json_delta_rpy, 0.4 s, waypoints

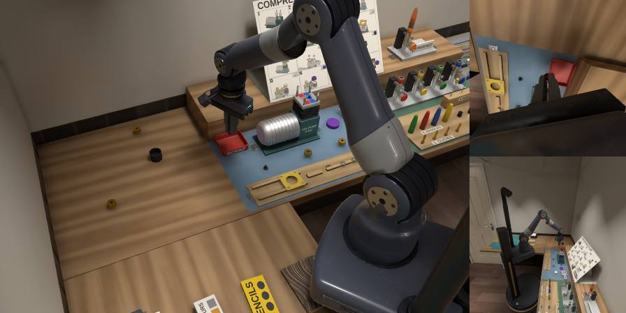R 522 -169 114, 1 0 -100, 98 -18 1, 6. Base. Camera 79 685 964, 32 -63 -71, -89 -46 1

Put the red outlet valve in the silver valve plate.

{"arm": {"position": {"x": -76.8, "y": -102.7, "z": 69.3}, "rotation": {"roll": -0.1, "pitch": 0.2, "yaw": -15.6}, "grip": 0.05}, "base": {"forward": -0.1, "left": -0.1, "turn_left": 0.0}}
